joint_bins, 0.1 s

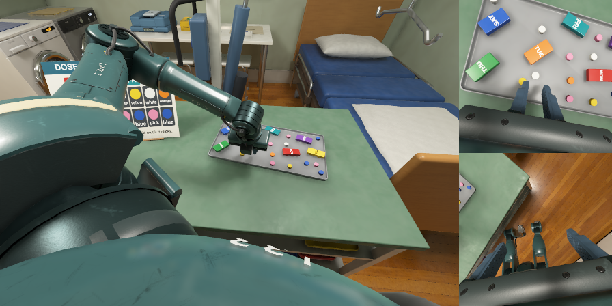R joints 134 45 -104 109 -56 97 -118, 375 -180 345, 0 0 -100, 0 -100 0, 110. L joints 99 63 -123 120 -126 67 98, 444 318 48, 37 20 -91, 49 -87 1, 25. Torso joints 371. Base. Head 45 47. Camera 86 56 499, 48 48 -73, 71 -71 0

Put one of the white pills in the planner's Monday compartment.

128 128 128 128 128 128 128 255 128 128 128 128 128 128 128 58 128 128 128 128 128 128
